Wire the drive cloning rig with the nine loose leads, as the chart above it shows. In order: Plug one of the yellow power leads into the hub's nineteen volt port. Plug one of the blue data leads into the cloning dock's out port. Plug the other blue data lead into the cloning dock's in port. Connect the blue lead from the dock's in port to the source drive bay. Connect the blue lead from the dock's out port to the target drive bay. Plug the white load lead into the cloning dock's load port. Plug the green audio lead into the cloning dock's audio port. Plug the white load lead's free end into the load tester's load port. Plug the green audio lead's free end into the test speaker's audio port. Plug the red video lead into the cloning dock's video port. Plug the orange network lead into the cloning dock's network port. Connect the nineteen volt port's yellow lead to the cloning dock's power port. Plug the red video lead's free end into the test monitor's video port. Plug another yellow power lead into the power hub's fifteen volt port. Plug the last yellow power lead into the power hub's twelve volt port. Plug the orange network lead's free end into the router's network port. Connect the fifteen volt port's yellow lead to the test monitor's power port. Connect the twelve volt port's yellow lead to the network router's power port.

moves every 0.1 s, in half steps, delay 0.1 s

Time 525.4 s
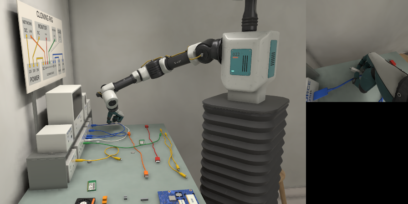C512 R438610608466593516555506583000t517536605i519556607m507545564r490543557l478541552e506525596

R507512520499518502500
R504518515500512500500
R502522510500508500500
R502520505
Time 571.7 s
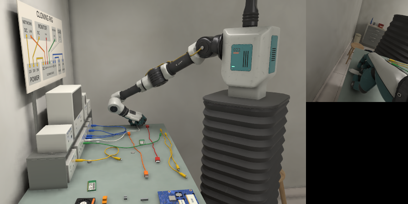C512 R479617620518591538598481500013t518527606i518567608m507544574r490540566l478540559e509536589

hold
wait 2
R509498499t498501500
R512496498
R513496499
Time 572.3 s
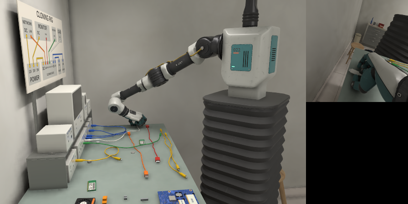C512 R479617620517591538598481500013t518527606i518567608m507544574r490540566l478540559e509536590

R513498499
hold
hold
Rt499501501
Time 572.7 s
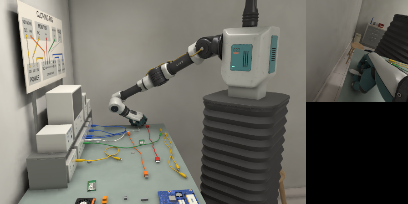C512 R480617620518591538598481500013t517527606i518567608m507544574r490540566l478540559e510536591

Rt500505500i500495500
R507500499500500500500
Ri500495500
Ri501495500
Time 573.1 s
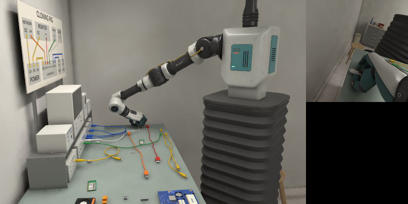C512 R480617620517591538598481500009t518529606i518563608m507544574r490540566l478540559e510536591

Ri501495500
Rt500499500i501495500
Ri500495500
Ri500495500
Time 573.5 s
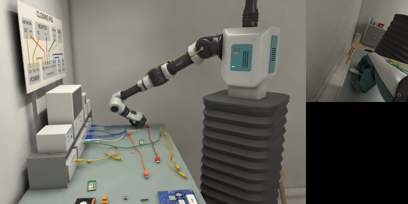C512 R480617620517591538598481500006t518530606i519557608m507544574r490540566l478540559e510536591

Ri500495500
Rt500502500i501499499r500500499
R505498498t500505499i501497497m500500497r500500497l501500498
Rt500505498
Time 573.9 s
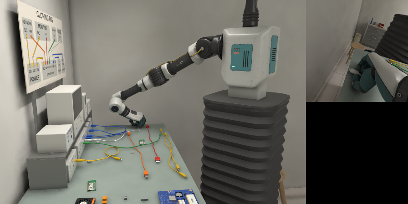C512 R480617620517591538598481500005t518530606i519555609m507544574r490540566l478540559e510536591

Rt500505498i501494497m500500497r500500497l501500497
Rm500500497r500500497
Rt499503499m500500497l500500498
Rm500500497r499500497l500500498
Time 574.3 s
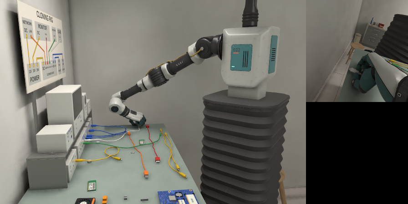C512 R480617620518591538598481500002t519533606i519556609m507544570r491540562l479540556e510536591

hold
Rt499502498i501494496m500500497r500500497l500501498
R504498500501500507500t499501499m500500497r500501498l500501498
R504500500502500512500t499500499i500495497
R503500499500500515500r500502500
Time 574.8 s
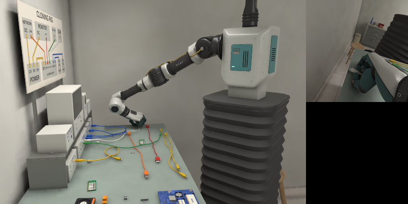C512 R480617620517591538598482500002t519533606i519556609m507544566r490540558l478540553e511536592

R503500497500500515500m500500501r500501501l500500501
R502500496500500515500t499500500m500500502r500500502l500500502
R502500496499500513500i501496498m500500503
R502500496r500500502l501499502
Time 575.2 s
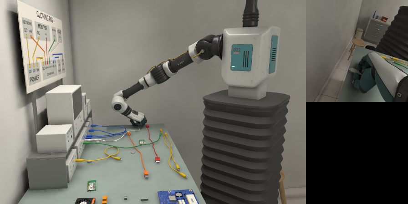C512 R480618620508592538600491500003t518532606i518556609m507544566r490542559l478541553e513532598

Rm500500502
Rt499499501r500500501
Rm500500501
Rm500500501l500500501
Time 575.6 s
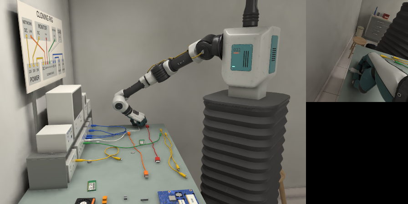C512 R480618620505592538600494500003t518532606i519556609m507544569r490541561l479540555e514530599

Rr500500501
hold
Rt499502500i501493497
R499500497t499505499i501490495m500500499r500500499l500500499
Rt499507498i502488493m500500497r500500497l500501498
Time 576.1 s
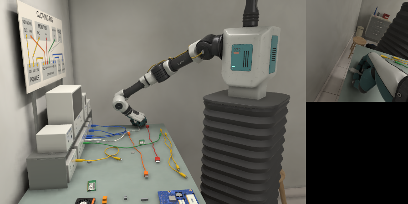C512 R480618620505592538600494500003t518532606i519556609m507544569r490541562l479540556e514530599

hold
Rm500500497r500500497l501501498
Rm500500497r499501497l500501498
hold
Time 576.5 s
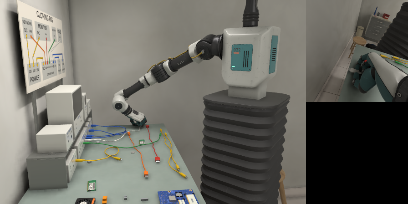C512 R480618620505592538600494500001t519534606i522556609m507544566r490541559l479541554e514531599

Rt500506497m500501498l500501498
Rr500501498
R502498496
R502488496e499496497
R502472496e501480498
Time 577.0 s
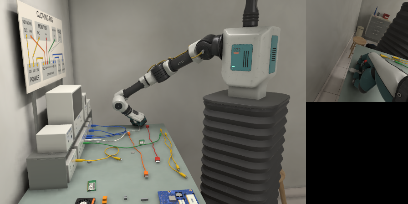C512 R480618620505593538600494500002t519534606i522556609m507545563r490543556l478542551e514531599

R502452496t500504498i499489493e500462500
R503440497t500501499i498492495m500501499e501450503
R505446498t500500499e501458498
R505454498e501464494
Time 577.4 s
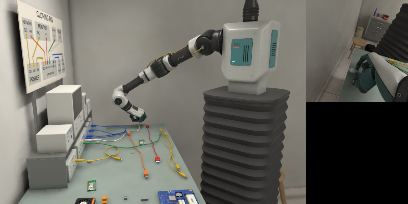C512 R479610620505593538600494500003t518533607i520556609m507545563r490543556l478542551e514524600

R503464497m500499501r500500501e502476486
hold
hold
R503500497
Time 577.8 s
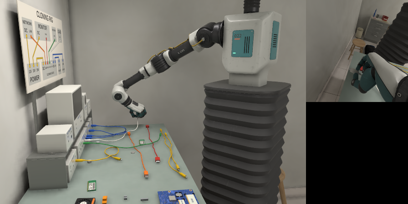C512 R479604620505593538600494500003t519532607i518556609m507545563r490543557l478542551e514517599

hold
hold
R502490496
R499476491501494498500
